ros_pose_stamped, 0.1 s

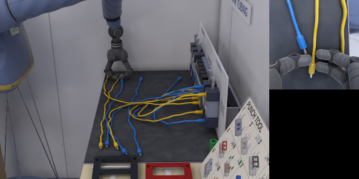R 585 223 2, 2 3 -100, -97 24 -1, 7, tips 0 -16 158, 15 13 159, -15 13 160. Base. Camera 774 -1792 821, -5 91 -40, 100 4 -3
pose: {position: {x: 0.5854, y: 0.2234, z: 0.0021}, orientation: {x: -0.618, y: 0.786, z: 0.008, w: 0.018}}
gripper: {position: 0.0066}
thumb: {thumb_x: 0.0000, thumb_y: -0.0160, thumb_z: 0.1584}
index: {index_x: 0.0152, index_y: 0.0128, index_z: 0.1593}
middle: {middle_x: -0.0152, middle_y: 0.0132, middle_z: 0.1601}
base: {forward: 0.0000, left: 0.0000, turn_left: 0.000}

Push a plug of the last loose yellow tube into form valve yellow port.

pose: {position: {x: 0.5855, y: 0.2232, z: 0.0017}, orientation: {x: -0.619, y: 0.785, z: 0.007, w: 0.018}}
gripper: {position: 0.0000}
thumb: {thumb_x: 0.0000, thumb_y: -0.0121, thumb_z: 0.1585}
index: {index_x: 0.0152, index_y: 0.0090, index_z: 0.1603}
middle: {middle_x: -0.0152, middle_y: 0.0113, middle_z: 0.1601}
base: {forward: -0.0001, left: 0.0000, turn_left: 0.000}
